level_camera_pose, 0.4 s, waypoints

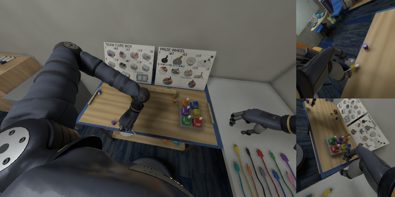R 407 432 166, 0 100 0, -53 0 85, 32, tips 15 23 125, 24 70 126, 6 71 126, -10 40 66, -22 39 59. L -113 545 228, 1 100 0, 74 0 68, 39, tips 15 -20 125, 24 -74 125, 6 -74 126, -10 -40 66, -21 -39 59. Base. Head 23 53. Camera 624, 0 79 61, 100 0 0
R602608292500600500447500585032t500500500i500500500m500500500r500500500l500500500 L472636307501600500574500568039t500500500i500500500m500500500r500500500l500500500 B500500500 E500500

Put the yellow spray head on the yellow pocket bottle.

Rl500500499 L472645307500600500573500568039
